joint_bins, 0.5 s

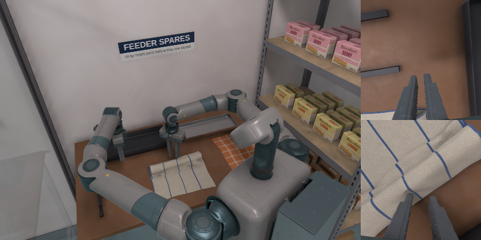R joints 92 26 -93 95 -88 87 -43, 623 -91 52, 0 0 -100, 92 38 0, 29. L joints 94 22 -87 68 92 -95 -66, 740 151 113, 0 0 -100, 92 -39 0, 12. Torso joints 658. Base. Camera -246 558 1024, 64 -52 -57, -65 -76 -4

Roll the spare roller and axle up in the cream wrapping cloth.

130 126 127 162 128 127 163 58 128 128 128 127 128 128 127 25 127 128 128 128
